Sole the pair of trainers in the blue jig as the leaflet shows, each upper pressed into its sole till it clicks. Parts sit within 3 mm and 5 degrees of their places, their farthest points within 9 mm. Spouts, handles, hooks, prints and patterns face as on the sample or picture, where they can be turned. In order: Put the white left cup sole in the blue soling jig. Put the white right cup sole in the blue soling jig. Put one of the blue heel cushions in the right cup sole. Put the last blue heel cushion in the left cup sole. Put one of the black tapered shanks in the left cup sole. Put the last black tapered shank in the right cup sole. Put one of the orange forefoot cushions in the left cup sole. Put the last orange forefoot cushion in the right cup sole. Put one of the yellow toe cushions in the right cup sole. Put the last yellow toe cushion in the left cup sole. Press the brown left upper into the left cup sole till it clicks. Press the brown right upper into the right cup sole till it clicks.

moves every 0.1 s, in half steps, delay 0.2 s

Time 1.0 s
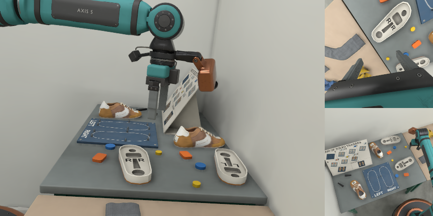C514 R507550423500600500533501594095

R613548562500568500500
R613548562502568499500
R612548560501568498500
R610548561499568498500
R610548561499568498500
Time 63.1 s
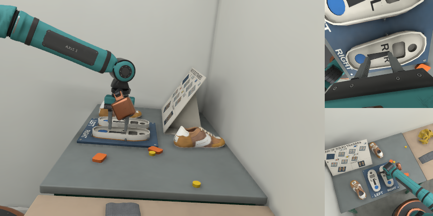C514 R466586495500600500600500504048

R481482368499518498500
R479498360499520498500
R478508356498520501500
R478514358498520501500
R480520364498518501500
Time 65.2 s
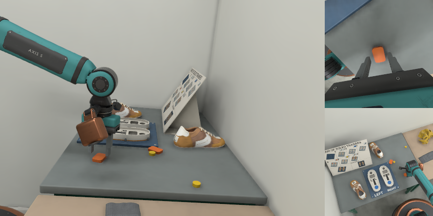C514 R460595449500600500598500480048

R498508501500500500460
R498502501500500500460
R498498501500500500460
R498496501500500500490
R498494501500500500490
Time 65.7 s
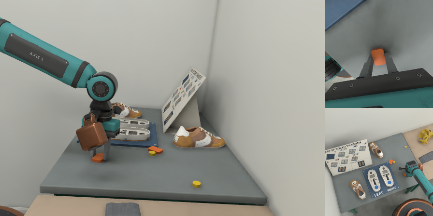C514 R460597449500600500598500480032

R499478504499500498490
R502458514499500498490
R509444545500496500500
R518438580500492500500
R525448612500490500500
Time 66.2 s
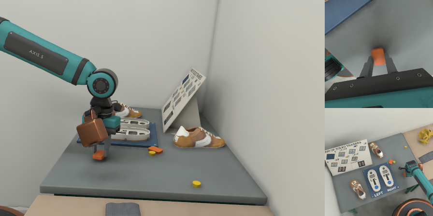C514 R460592451500600500598500480032

R528460629500488500500
R529472638502486499500
R528478642502486501500
R530482643502486499500
R531486645502486499500
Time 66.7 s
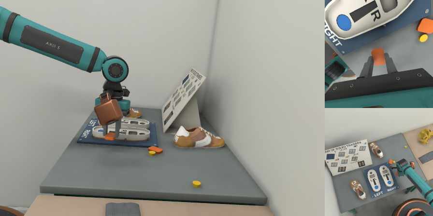C514 R466584475500600499599500488032

R531488645502486499500
R531490645502486499500
R531494645502486499500
R530496643502488501500
R530500641502488501500
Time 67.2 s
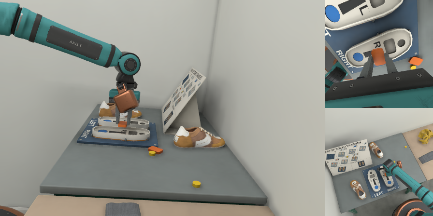C514 R473582506500600499600500499032

R528504636502488499500
R525512618502488499500
R520516594
R513520565502494499500
R508520539
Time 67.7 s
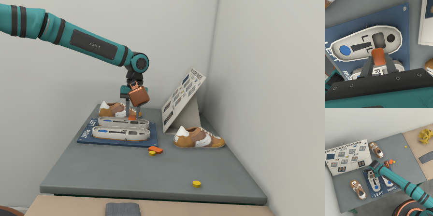C514 R478584529500600499600500506032

R504518520
R502514508
R500508500
hold
hold
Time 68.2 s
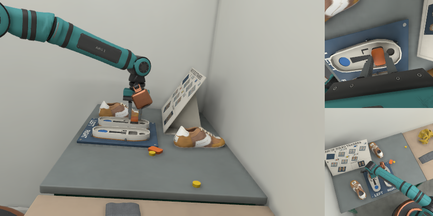C514 R479587533500600500600500507032

hold
hold
hold
hold
R499498496
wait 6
R498502499500498500500
R498508499
R499516498
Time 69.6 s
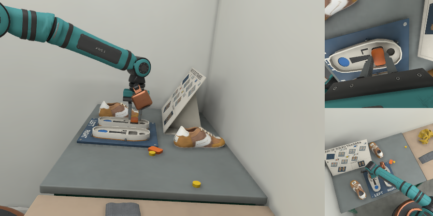C514 R479588533500600500600500507032

R499518498
R499516498
R499512498
hold
hold
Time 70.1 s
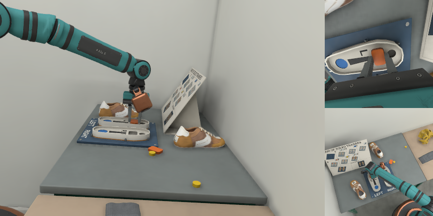C514 R479591533500600500600500508032

hold
R498498499500500500510
R498496499500500500507
R498494499
R499488498
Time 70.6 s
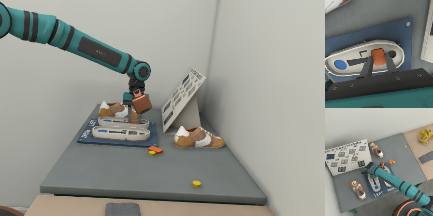C514 R479592533500600500600500508039

R500470494500496500500
R502454487500488500518
R511448467500464500500
R520452448500440500500
R526466432500422500500
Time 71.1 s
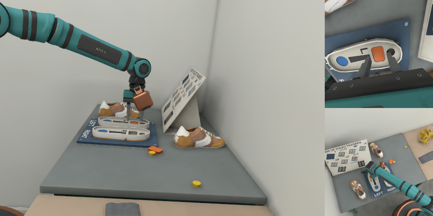C514 R480586530500600500598500518057

R530478424500412500500
R528488421500408500500
R530494420500408500500
R530496420500408500500
R530498420499408498500
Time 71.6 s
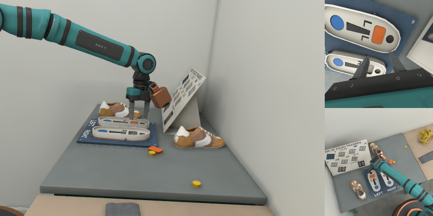C514 R485582518499600500575500566057

R530498420499406498500
R528498421499406498500
R530500420500406500500
R530500420500408500500
R530502420500408500500
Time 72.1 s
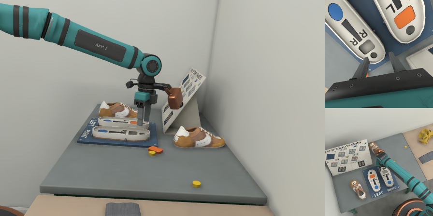C514 R491582502500600500522500598057

R530504420500408500500
R528506421500406500500
R528508421500406500500
R529512422500408500500
R530516424500412500500
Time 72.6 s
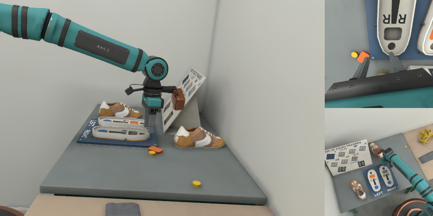C514 R497584487500600500460500592057

R526522434500422500500
R521524444500434500500
R513528461499452498500
R509526474499470498500
R504522486500484500500
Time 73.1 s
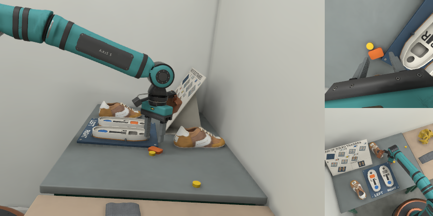C514 R503589474500600500419500558057

R502516493
hold
R498504499
hold
hold
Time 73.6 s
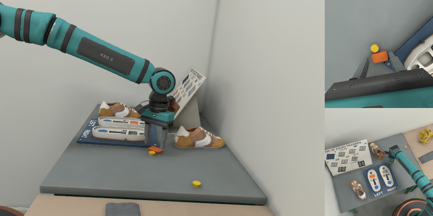C514 R503592473500600500416500554057

hold
hold
hold
hold
R497498503
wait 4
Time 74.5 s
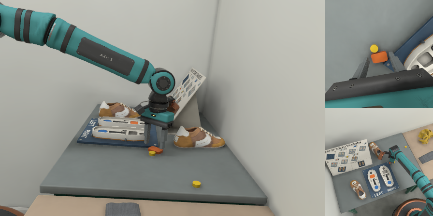C514 R503592473500600500416500554057

R498510501
R498522501
R498528501
R498524501
R500514500
R500506500499500498460
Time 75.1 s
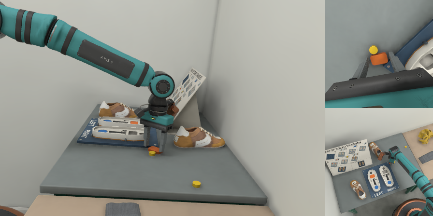C514 R503596473499600500416499554057

R498500501499500498460
R498498501500500500460
R498498501500500500490
R498494501500500500490
R498478501500500500490
R493458504500504500500
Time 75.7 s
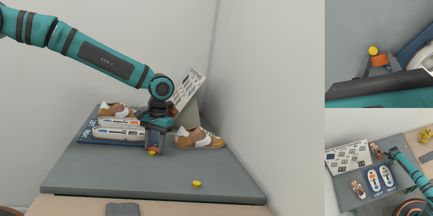C514 R503597473500600500416500554047

R479434519500520500500
R463420538500538500500
R446426556500556500500
R435442568500568500500
R428464574500576500500
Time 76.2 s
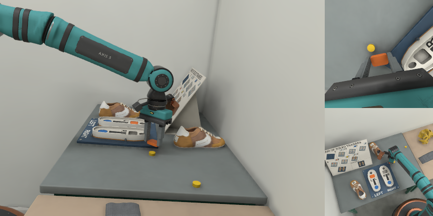C514 R500587477500600500423500564047

R426482574500578500500
R428500574500576500500
R433510568502572499500
R443518559502560499500
R451520546502548499500
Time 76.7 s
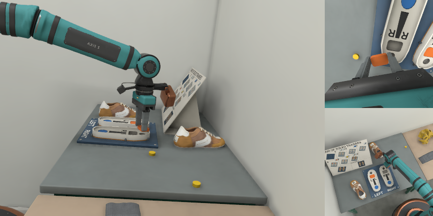C514 R485582492500600499468500595047

R466520533500534500500
R477520521500524500500
R487516512
R493512504
hold
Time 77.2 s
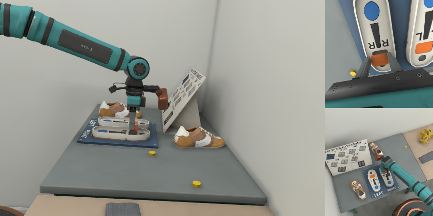C514 R479586499500600500492500600047

hold
hold
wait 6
R500504500
R500510500
R500516500500502500500
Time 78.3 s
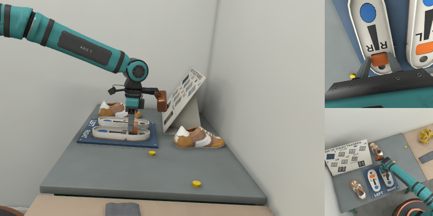C514 R478588499500600500493500600047

R500518500
R498516499
R498512499
R498506499
hold
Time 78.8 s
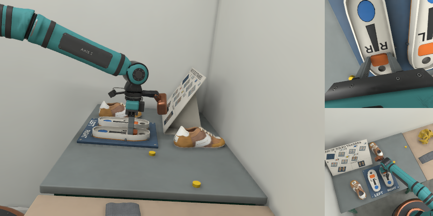C514 R479591499500600500494500600047

hold
hold
R500498500500500500510
R500496500500500500507
R499494498
R499488498
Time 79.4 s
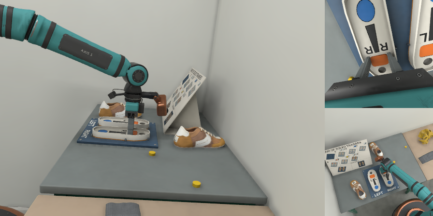C514 R479592499500600500494500600056

R499472496
R503454491500502500500
R523446464500508500500
R546452432500516500483
R567470405500524500500
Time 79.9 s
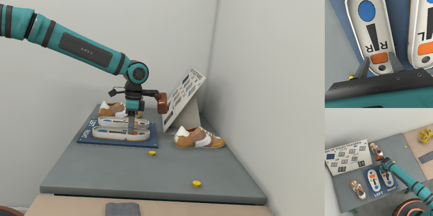C514 R480586498500600500495500600054

R577490389500528500500
R581506386500530500500
R579516387499530498500
R567526403499526498500
R554530421499520498500
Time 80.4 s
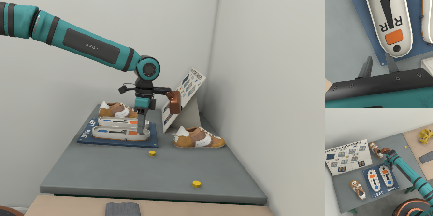C514 R494584478499600501513500599037

R535532448498514499500
R520530469
R508524485
R502516493
R499510498500500500500
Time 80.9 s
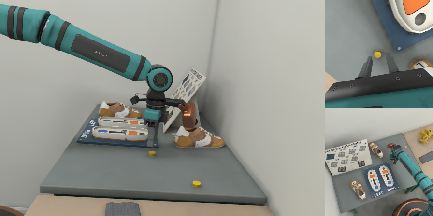C514 R502590467500600500522500597037

hold
hold
hold
hold
R498510501
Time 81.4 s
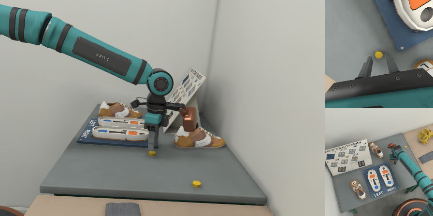C514 R502592467500600500523500597037

R498522499
R498528499
R498524499
R498516501
R498508501500500500463
hold
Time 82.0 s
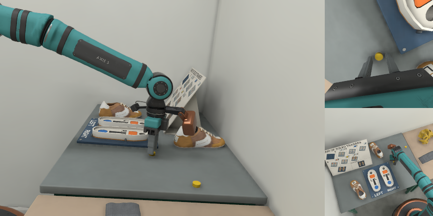C514 R502596467500600500522500597037

R498496501
hold
R498492501
R498478501
R496458507500502500500
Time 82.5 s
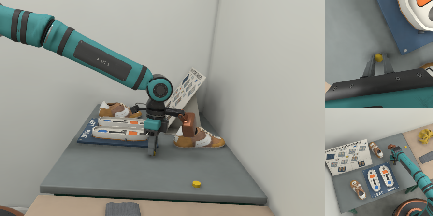C514 R502597467500600500522500597021

R488438531500504500500
R478428559500508500500
R468436589500512500500
R459454608500514500500
R456476618500516500500
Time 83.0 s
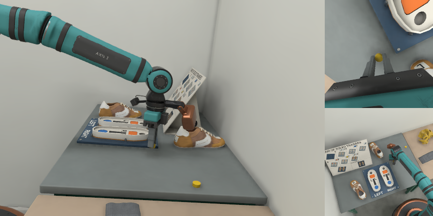C514 R500588472500600500525500597021

R457492615502516499500
R463504601502514499500
R470510580502510499500
R477514555502508499500
R486514536
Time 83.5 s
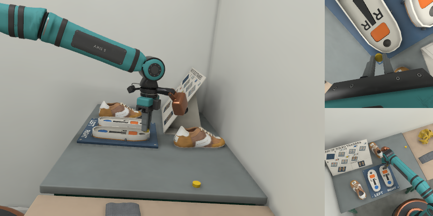C514 R492585495500600500535500594021

R491514519
R494510508
R497506503
hold
hold
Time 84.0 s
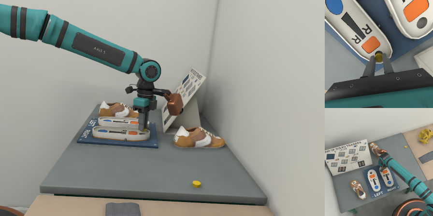C514 R490587500500600500537500593021

hold
R499498498
hold
R501498496
hold
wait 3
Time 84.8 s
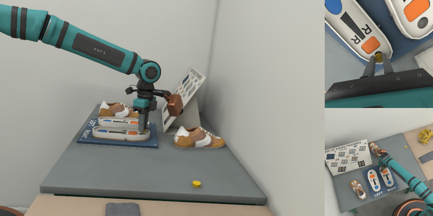C514 R490588500500600500537500593021

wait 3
R498504501
R496510501
R496516501
R496518499
R498516499
R498514499
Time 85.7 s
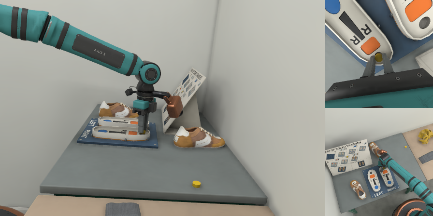C514 R490590500500600500537500593021

hold
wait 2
R499498498500500500510
R499496498500500500507
R500494500
R498488499
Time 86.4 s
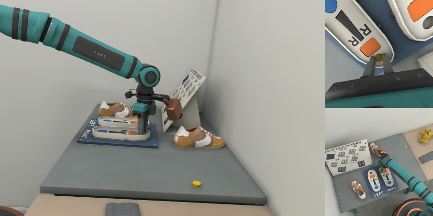C514 R490592500500600500537500593021

R501472496
R506454484500500500509
R524448453
R545452420500498500500
R562466392
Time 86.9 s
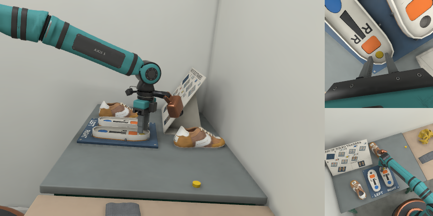C514 R491586498500600500537500593037

R570480377500496500500
R572490370
R573496367498496501500
R574500365498496501500
R574504365
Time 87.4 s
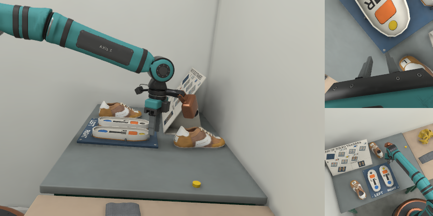C514 R506582473500600500535500594037

R575504367499496498500
R573508367499496498500
R573508367
R573512367498496499500
R572512370
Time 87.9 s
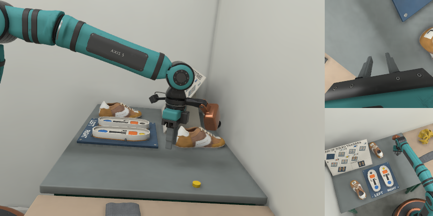C514 R519584449500600501533499594037

R569516375498496501500
R559520390
R548522410
R534524438499498498500
R521522460
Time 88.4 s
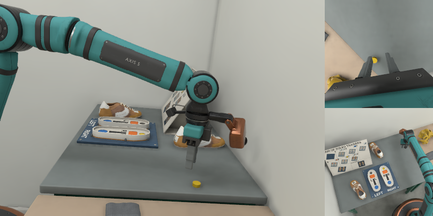C514 R534588424499600500531500595037

R511518480
R503514491
hold
hold
hold
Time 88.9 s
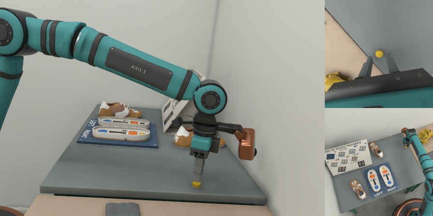C514 R536592421500600500530500595037

R499498502
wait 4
R497496503
hold
hold
R497510503
R497522503
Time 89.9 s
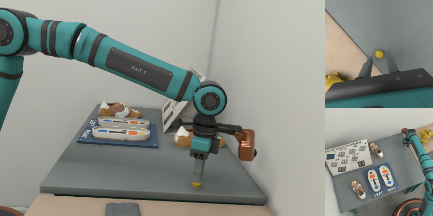C514 R536592421500600500530500595037

R499528502
R499524502
R499514502
R498506501500500500463
R498500501
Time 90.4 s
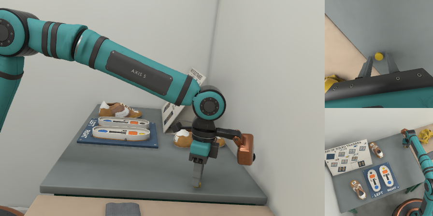C514 R536596421500600500530500595037

hold
R498496501
R497492503
R494474508500498500500
R489456518500494500500
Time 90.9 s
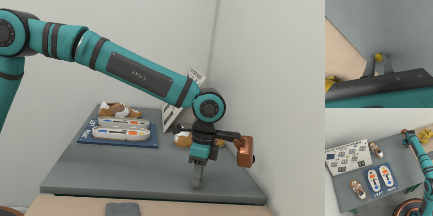C514 R536597421500600500530500595021

R473440548500484500500
R453438581500474500500
R437444609500464500500
R429454624500458500500
R426464629500456500500
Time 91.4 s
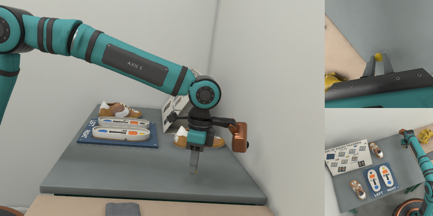C514 R530587431500600500519500598021

R424470631500456500500
R423474632500456500500
R421474634502456499500
R421476634502454501500
R423476634502454501500
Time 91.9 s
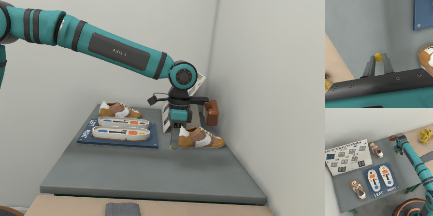C514 R516582457500600499489501599021

R423478634501454502500
R426478635500456500500
R429480638502456499500
R433480639502456499500
R441484643502454501500
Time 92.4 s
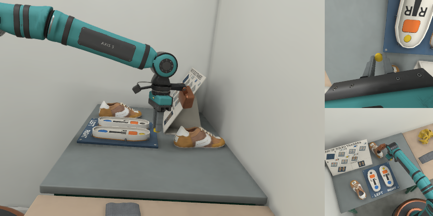C514 R500577486500600499456501590021

R447486645501454502500
R457490649501454502500
R465496648502456501500
R471510648502456501500
R475524641502460499500
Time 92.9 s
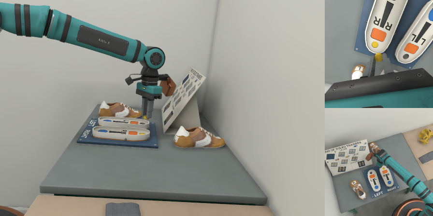C514 R491575511500600499433501574021

R481542616502466499500
R487552588502476499500
R493552552502484499500
R496544528
R497530511
